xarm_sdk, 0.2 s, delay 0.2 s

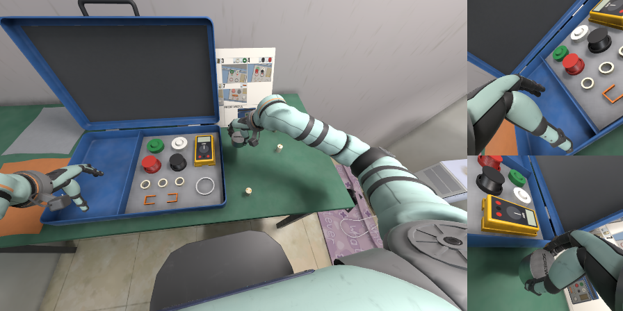R 500 -118 866, 0 0 -100, 79 61 0, 48, tips 13 8 104, 18 68 105, 3 69 105. L 360 308 919, -10 0 -99, -99 1 10, 81, tips 13 10 103, 18 -89 104, 3 -89 105. Base. Head -12 49. Camera 149 -15 1324, 52 -13 -85, -20 -98 3
right.set_servo_cartesian([500.3, -118.2, 866.4, 179.9, 0.1, 127.7])
right.set_gripper_position(502)
right.move_thumb(13.0, 8.5, 104.5)
right.move_index(17.5, 68.3, 105.0)
right.move_middle(3.0, 69.0, 105.0)
left.set_servo_cartesian([360.1, 308.0, 918.7, 174.2, -0.2, -90.8])
left.set_gripper_position(850)
left.move_thumb(12.7, 10.3, 103.3)
left.move_index(17.8, -89.0, 104.3)
left.move_middle(3.4, -89.5, 105.3)
base.move(0.0, 0.0, 0.0)
head.move(-11.6, 48.8)

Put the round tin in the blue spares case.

right.set_servo_cartesian([440.8, -55.1, 871.8, 179.9, -0.2, 130.3])
right.set_gripper_position(347)
right.move_thumb(14.0, 29.3, 101.3)
right.move_index(17.1, 55.7, 103.2)
right.move_middle(3.3, 60.5, 103.3)
left.set_servo_cartesian([359.9, 308.0, 918.7, 174.2, -0.2, -90.8])
